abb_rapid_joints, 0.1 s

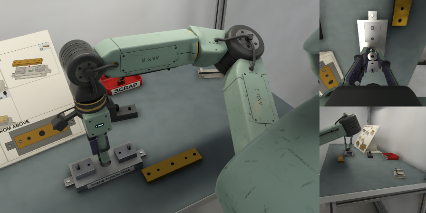R joints 40 111 -69 117 -62 98 1, 576 156 67, 0 -1 -100, -99 15 0, 24. Torso joints 572. Base. Camera 113 305 587, 63 -44 -64, -58 -81 -2
MoveAbsJ [40.3,110.9,-69.4,117.4,-61.8,97.8,1.4], vmax, fine, tool0;
g_MoveTo 24.2;
Set_torso [572.2];
Set_base [0.0,0.0,0.0];

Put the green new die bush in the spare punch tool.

MoveAbsJ [40.5,110.0,-70.8,118.7,-63.2,96.6,1.8], vmax, fine, tool0;
g_MoveTo 0.6;
